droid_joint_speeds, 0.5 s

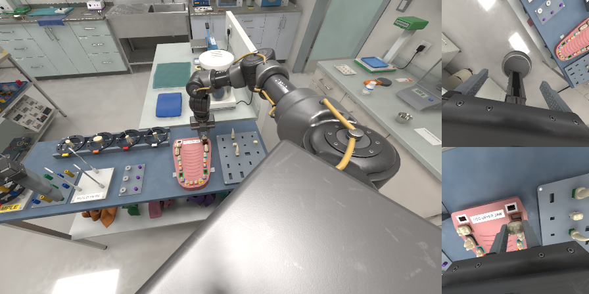R joints 82 44 -106 76 -68 -1 -19, 555 -410 88, 0 0 -100, -62 -79 0, 31. L joints 138 20 -100 126 -67 40 -160, 371 112 463, 0 0 -100, 0 -100 0, 110. Torso joints 913. Base. Head -47 52. Camera 103 -55 718, 43 -45 -78, -73 -69 0

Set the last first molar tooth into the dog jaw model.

[-0.03, -0.01, 0.00, -0.03, 0.03, 0.00, -0.02, 1.00, 0.00, 0.00, 0.00, 0.00, 0.00, 0.00, 0.00, 0.00, 0.000, 0.000, 0.000, 0.000, 0.00, 0.00]
